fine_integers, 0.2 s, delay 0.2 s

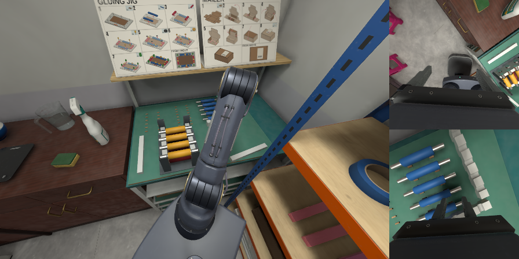R 209 -744 91, 12 -28 -95, -89 -46 2, 37. L 458 145 392, 0 0 -100, 0 -100 0, 110. Base. Head -58 49. Camera 13 -68 639, 35 -56 -75, -85 -53 0
20857,-74419,9088,25177,-15257,3720,3701,45786,14476,39164,-31410,1,27,11000,0,0,0,-10107,8536

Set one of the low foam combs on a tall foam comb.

19761,-81218,7658,27064,-12281,4421,3701,45814,14499,39152,-31412,0,16,11000,2,5,3,-10085,8518
